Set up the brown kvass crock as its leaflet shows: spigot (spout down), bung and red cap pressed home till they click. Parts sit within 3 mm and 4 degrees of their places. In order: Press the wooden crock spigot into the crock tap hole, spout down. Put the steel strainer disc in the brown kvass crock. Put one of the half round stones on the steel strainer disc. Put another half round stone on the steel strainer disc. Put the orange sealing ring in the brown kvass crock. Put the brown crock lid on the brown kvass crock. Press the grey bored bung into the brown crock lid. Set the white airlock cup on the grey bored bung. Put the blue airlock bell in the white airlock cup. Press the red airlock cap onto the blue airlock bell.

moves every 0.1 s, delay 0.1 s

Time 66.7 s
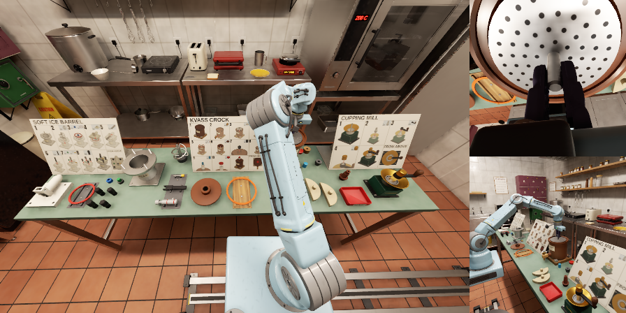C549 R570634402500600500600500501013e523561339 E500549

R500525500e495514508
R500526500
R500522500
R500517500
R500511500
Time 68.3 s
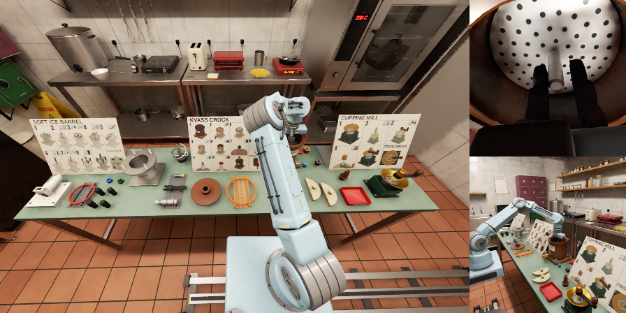C549 R570644402500600500600500501021e521566342 E500549

R499466500e501485491
R502462495500502501523e501483489
R505468488500506500500
R509481480500511500500
R511496473500515500500
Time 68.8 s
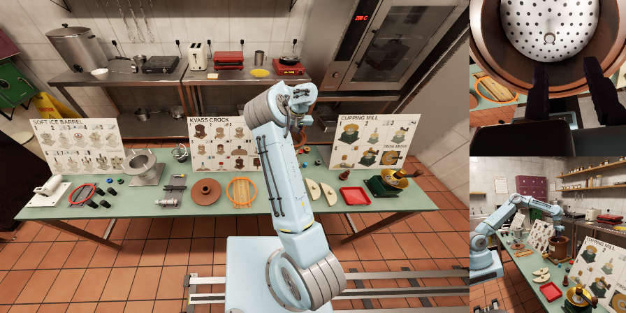C549 R572629396500600501599500489044e521558336 E500549

R513505469499517500500
R513507468499518500500
R514507468500518500500e493497495
R514508468500518500500e493499497
R512511470500517500500e495501499
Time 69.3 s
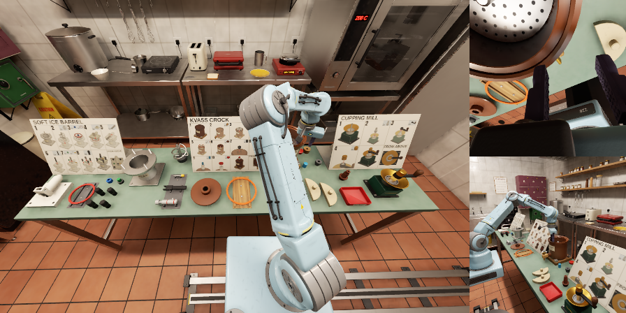C549 R579632380500600501591500459044e518555332 E500549

R512514471500517500500
R512517473499517500500
R511520475499517500500
R511523476500518500500
R510524476500518500500e499515511
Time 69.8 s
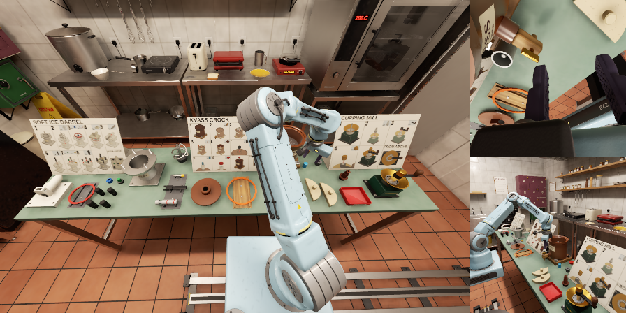C549 R586644364500600501571500429044e517558335 E500549

R510525476499518500500e500518513
R510526477499518500500e502517513
R510525477500517500500e505517513
R510526477500517500500e506518514
R509525477500517500500e508518514
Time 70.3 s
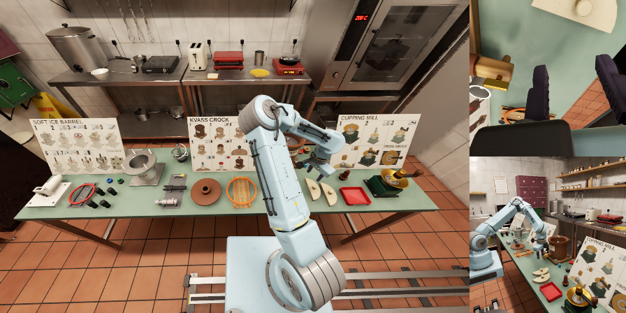C549 R590656352500600500547500412044e519567342 E500549

R509522479500516500500e508517513
R508518482500514500500e508516511
R505513488500509500500
R502507493500505500500
R501503497
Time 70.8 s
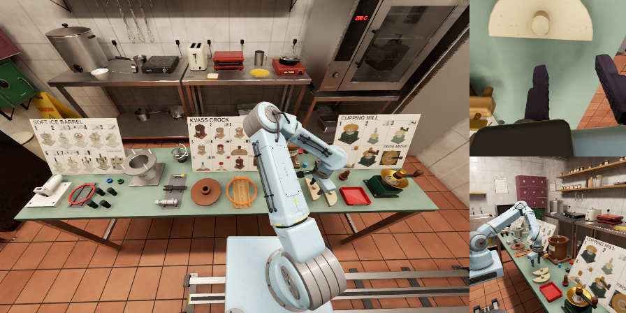C549 R594665344500600500527500404044e522574347 E500549

hold
hold
hold
R502500507
R504499513
R505499516
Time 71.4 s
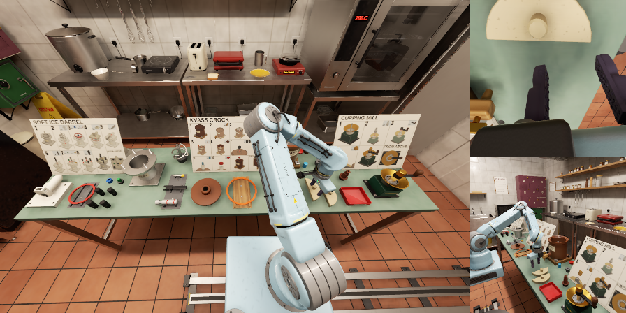C549 R594665346500600500527500404044e523575347 E500549

R505499515
R503499509
R501500503
hold
hold
